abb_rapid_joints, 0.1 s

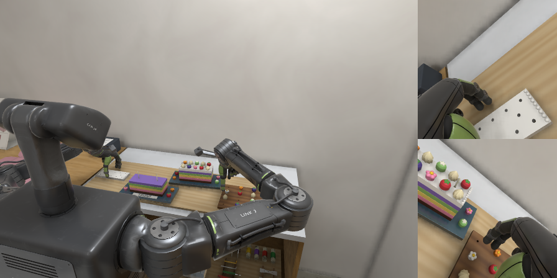R joints 89 56 -84 104 62 -71 52, 551 -251 953, 0 0 -100, 100 0 0, 69, tips 15 4 125, 24 89 125, 6 89 126, -10 40 66, -21 39 60. L joints 66 52 -60 89 55 -69 34, 597 302 892, 0 0 -100, -100 1 0, 70, tips 15 -5 124, 24 -89 126, 6 -89 126, -10 -40 66, -21 -39 59. Torso joints 363. Base. Camera -303 -392 1536, 88 22 -42, 24 -97 1
T_ROB_R: MoveAbsJ [89.1,55.8,-83.5,104.1,62.4,-71.3,51.7], vmax, fine, tool0;
T_ROB_R: g_MoveTo 69.2;
T_ROB_R: Set_thumb [15.2,4.5,124.6];
T_ROB_R: Set_index [23.7,88.7,125.4];
T_ROB_R: Set_middle [6.0,88.7,125.6];
T_ROB_R: Set_ring [-9.8,40.5,66.0];
T_ROB_R: Set_little [-21.5,38.6,59.7];
T_ROB_L: MoveAbsJ [65.7,51.5,-60.0,89.2,54.8,-68.5,33.6], vmax, fine, tool0;
T_ROB_L: g_MoveTo 69.6;
T_ROB_L: Set_thumb [15.0,-4.5,124.4];
T_ROB_L: Set_index [24.1,-89.0,125.8];
T_ROB_L: Set_middle [6.0,-89.1,125.7];
T_ROB_L: Set_ring [-10.3,-40.1,66.2];
T_ROB_L: Set_little [-21.4,-39.4,59.4];
Set_torso [362.9];
Set_base [0.0,0.0,0.0];

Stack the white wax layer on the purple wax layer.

T_ROB_R: g_MoveTo 68.9;
T_ROB_R: Set_thumb [15.3,4.8,124.6];
T_ROB_R: Set_index [23.7,89.1,125.4];
T_ROB_R: Set_middle [6.0,89.6,125.6];
T_ROB_R: Set_ring [-9.9,40.2,65.3];
T_ROB_R: Set_little [-21.0,39.1,59.4];
T_ROB_L: MoveAbsJ [65.3,51.7,-60.1,89.4,54.5,-68.2,33.8], vmax, fine, tool0;
T_ROB_L: g_MoveTo 69.4;
T_ROB_L: Set_thumb [14.9,-4.9,124.4];
T_ROB_L: Set_index [24.0,-89.5,125.6];
T_ROB_L: Set_middle [6.0,-89.5,125.5];
T_ROB_L: Set_ring [-10.3,-40.0,66.2];
T_ROB_L: Set_little [-21.0,-39.5,59.4];
Set_base [0.0,-0.1,0.0];
